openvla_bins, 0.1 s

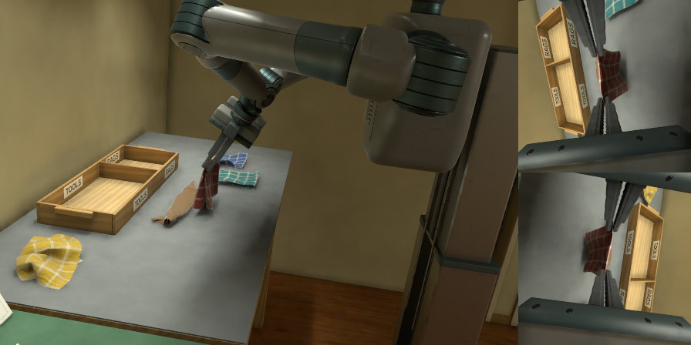R -124 -59 1454, -58 80 14, -81 -58 -8, 4. L -141 -21 1343, -55 72 42, 82 57 8, 5. Base. Camera 604, 10 -94 -34

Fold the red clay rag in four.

128 128 130 128 128 129 0 128 128 131 128 127 129 14 128 128 128
